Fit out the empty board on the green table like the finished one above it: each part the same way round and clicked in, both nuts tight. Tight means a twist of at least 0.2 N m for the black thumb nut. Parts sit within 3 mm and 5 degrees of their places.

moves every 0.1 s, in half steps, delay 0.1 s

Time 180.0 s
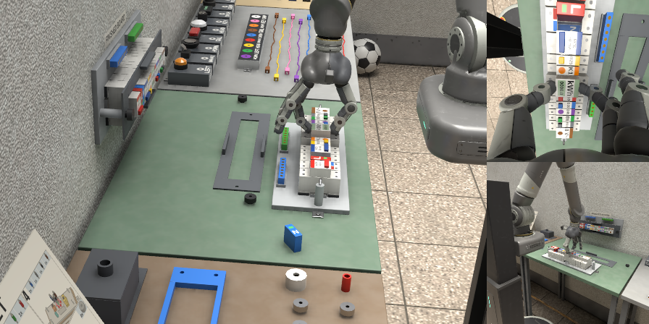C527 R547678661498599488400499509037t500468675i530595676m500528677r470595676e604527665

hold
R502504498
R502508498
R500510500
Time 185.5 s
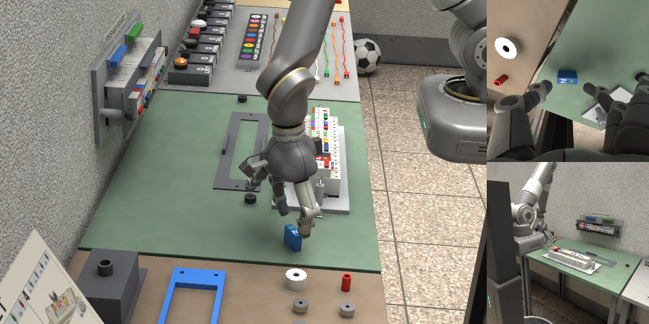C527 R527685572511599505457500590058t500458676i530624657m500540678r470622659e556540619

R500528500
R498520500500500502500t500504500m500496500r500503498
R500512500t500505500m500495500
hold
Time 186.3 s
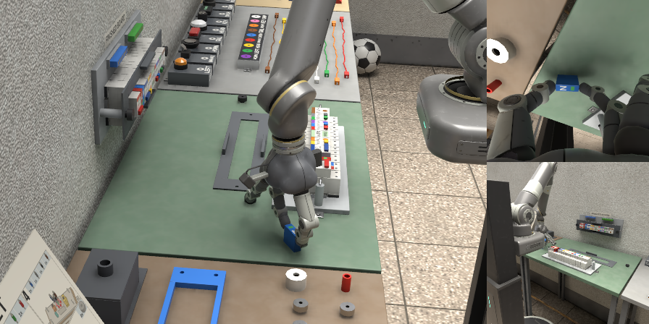C527 R527692572511599505457500590044t500465676i530623659m500532677r470624658e553544617

Rt500531489i500494504m500457481r500493506
Rt500531488i500492506m500456479r500492506
R500494500t500532487i500492506m500455478r500492506
R500486500i500492505r500492506
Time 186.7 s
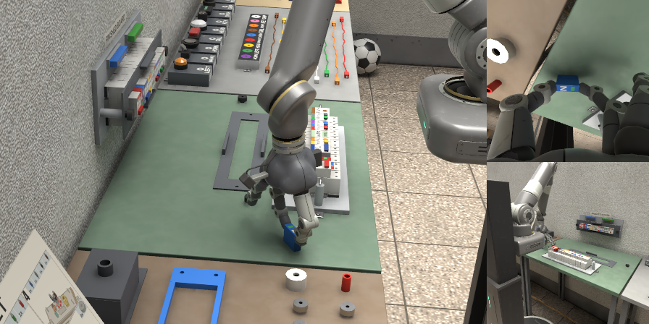C527 R527691572511599505457500590037t500468675i530615664m500529676r470616664e553543617

R500476500i500492505r500492505
R500468500t500531488i500492505r500492505
R500470500i500492505r500492505
R502480500i500492505r500492505e507494512
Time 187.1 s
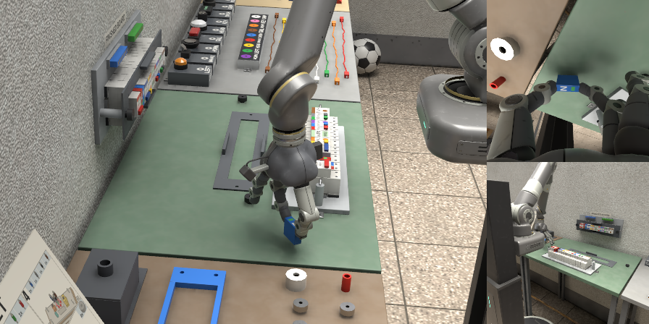C527 R527687572510599505457500590037t500469675i530607670m500529676r470607670e556541618

R500490500i500492504e502500510
Re500500502
hold
Ri500497501
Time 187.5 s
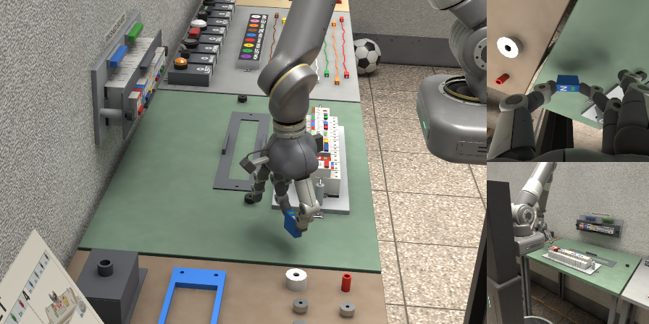C527 R527684572511599505457500590037t500469675i530597675m500529676r470600675e557540620

hold
R504496510500506500500
R509488526500518500500
R514478547500534500500
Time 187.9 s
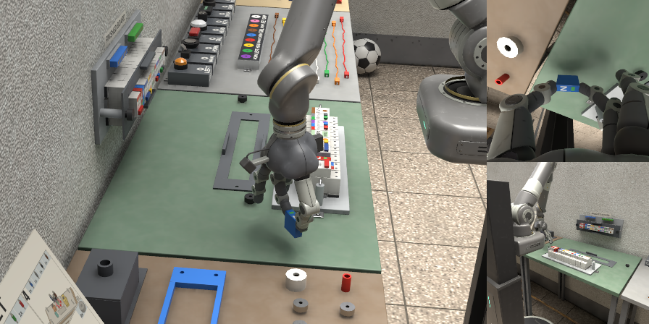C527 R528684572511599505459500591037t500469675i530594676m500529676r470599675e558539620

R519470567500552500500
R522466575500564500500
R522468573500570500500
R521470569502572498500
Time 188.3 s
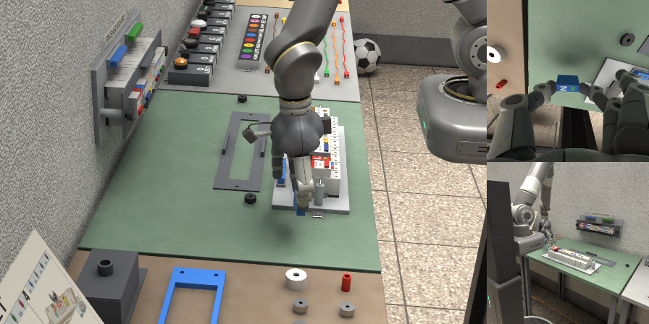C527 R531678586511599501495500600037t500469675i530594676m500529676r470599675e569531626

R519470567502574498500
R521472565500572498500e563472517
R521472565500572500500e561476513
R519474565502572500500e562478503
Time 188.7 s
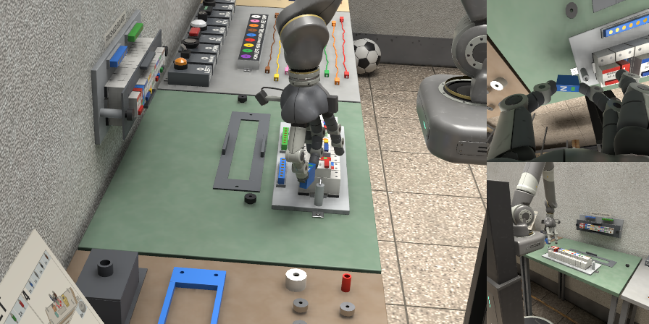C527 R536671601511599495550499586037t500469675i530594676m500529676r470599675e583524630

R519474563502572498500
R521476563500572498500
R521478567500572500500
R523484571500570500500
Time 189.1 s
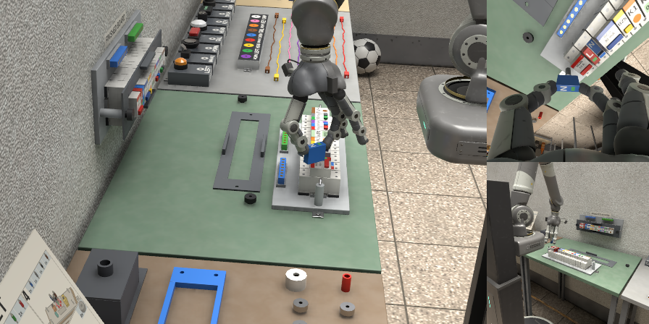C527 R540665615506599490589499545037t500469675i530594676m500529676r470599675e597519630

R522494577500568498500
R519510567502554498500
R514524545502530498500
R507528522502512500500
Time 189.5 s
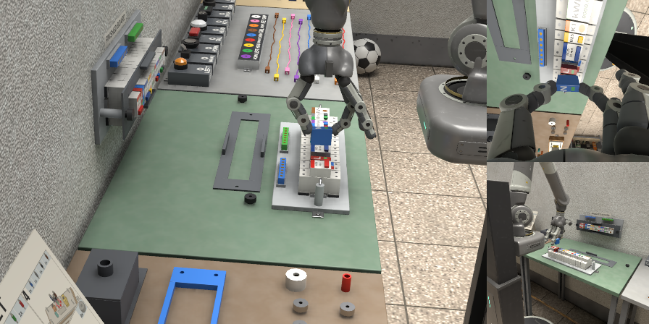C527 R545664631501599488600499496037t500469675i530594676m500529676r470599675e604518629

R502522508
R502512500
hold
hold
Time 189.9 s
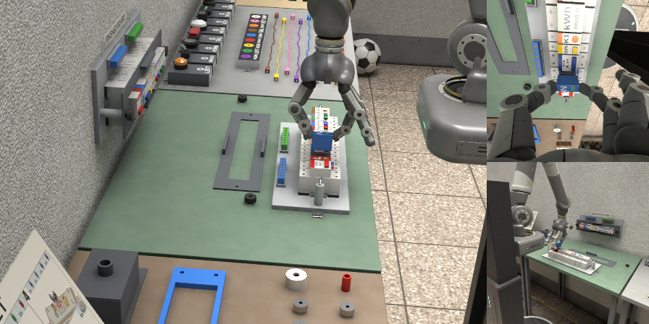C527 R546669634500599488600499491037t500469675i530594676m500529676r470599675e601519632

hold
R498504500
R498508500
R498514502
